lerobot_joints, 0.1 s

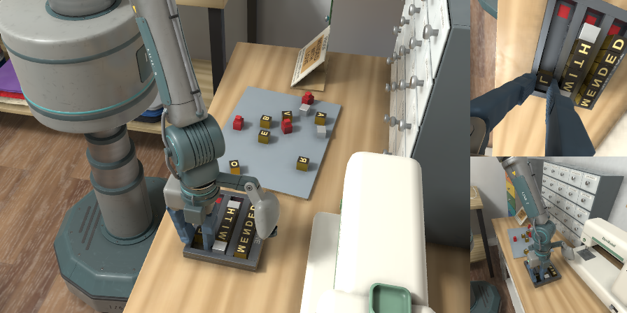R joints 56 61 91 0 27 44, 363 -486 794, 1 0 -100, 99 -17 1, 23. Torso joints 266. Camera 489 -1059 1581, -8 71 -70, 100 9 -2
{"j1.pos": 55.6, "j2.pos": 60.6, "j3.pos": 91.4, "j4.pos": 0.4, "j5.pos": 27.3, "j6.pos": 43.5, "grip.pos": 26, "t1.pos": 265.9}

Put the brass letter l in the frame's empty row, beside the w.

{"j1.pos": 55.6, "j2.pos": 60.6, "j3.pos": 91.5, "j4.pos": 0.4, "j5.pos": 27.3, "j6.pos": 43.6, "grip.pos": 42, "t1.pos": 266.0}
